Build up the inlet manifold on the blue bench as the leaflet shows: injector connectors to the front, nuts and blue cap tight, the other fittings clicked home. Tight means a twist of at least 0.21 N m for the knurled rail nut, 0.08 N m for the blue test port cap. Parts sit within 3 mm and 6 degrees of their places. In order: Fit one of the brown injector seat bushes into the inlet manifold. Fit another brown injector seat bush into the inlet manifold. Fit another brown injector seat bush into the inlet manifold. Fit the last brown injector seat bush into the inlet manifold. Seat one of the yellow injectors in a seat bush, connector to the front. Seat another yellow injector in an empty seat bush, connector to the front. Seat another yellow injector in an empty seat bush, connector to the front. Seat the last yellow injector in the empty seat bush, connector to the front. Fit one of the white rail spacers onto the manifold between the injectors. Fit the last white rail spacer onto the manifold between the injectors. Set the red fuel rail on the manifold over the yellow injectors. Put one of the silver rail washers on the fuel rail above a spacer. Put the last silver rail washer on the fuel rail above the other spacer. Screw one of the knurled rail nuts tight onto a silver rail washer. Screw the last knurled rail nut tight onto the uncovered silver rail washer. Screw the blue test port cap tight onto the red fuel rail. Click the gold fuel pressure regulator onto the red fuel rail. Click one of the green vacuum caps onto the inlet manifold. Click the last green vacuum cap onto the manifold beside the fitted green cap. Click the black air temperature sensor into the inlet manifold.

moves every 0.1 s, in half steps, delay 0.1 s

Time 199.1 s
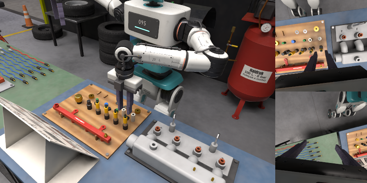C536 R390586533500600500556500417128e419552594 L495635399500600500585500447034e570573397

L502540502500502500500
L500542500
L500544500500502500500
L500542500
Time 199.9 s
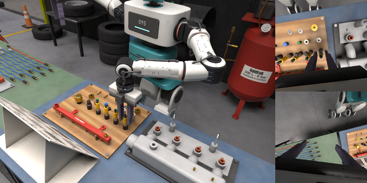C536 R390586533500600500556500417128e419552594 L496650399500600500584500445034e571580397

hold
L500498500500500500466
hold
hold
L500500500
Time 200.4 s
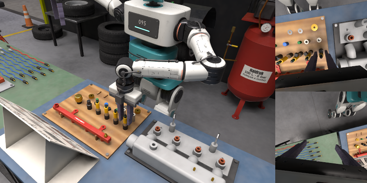C536 R390586533500600500556500417128e419552594 L496650399500600500584500445017e571580397

hold
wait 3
L500476500
L502450500
L511426494e512464498
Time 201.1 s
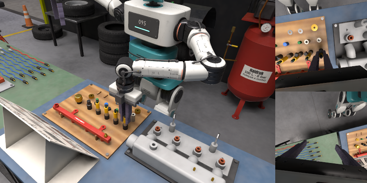C536 R390586533500600500556500417128e419552594 L496646399500600500584500445017e571578397

Re500498500 L526418487e522460500
L554434473e551474502
L580460460e573486506
L593484454
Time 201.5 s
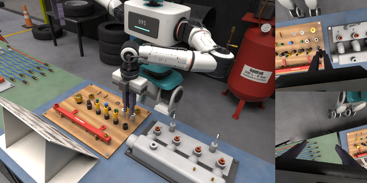C536 R390587533500600500556500417128e419552594 L507631393500600500584500445017e582572397

L599498452
L599504452
L599506452
L598506450
